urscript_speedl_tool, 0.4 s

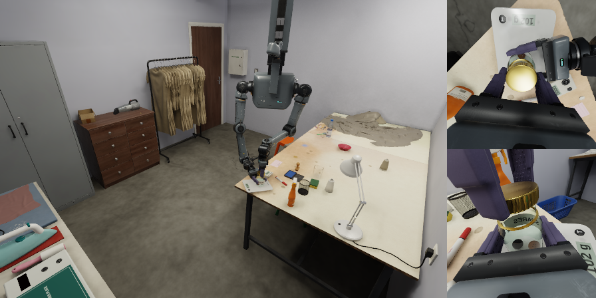R 317 1063 1488, 48 20 -85, -87 0 -49, 74. L 310 988 1498, 0 100 0, -4 0 100, 60. Base. Camera 1125, 0 46 89, 100 -1 0

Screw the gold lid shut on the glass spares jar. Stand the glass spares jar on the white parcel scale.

speedl(in_tool([0.000, 0.000, 0.000, 0.00, 0.00, 0.00]), a=5) # right
rq_move(81) # right
speedl(in_tool([-0.001, -0.001, 0.025, 0.00, 0.00, 0.02]), a=5) # left
rq_move(119) # left
set_base([0.000, 0.000, 0.000])
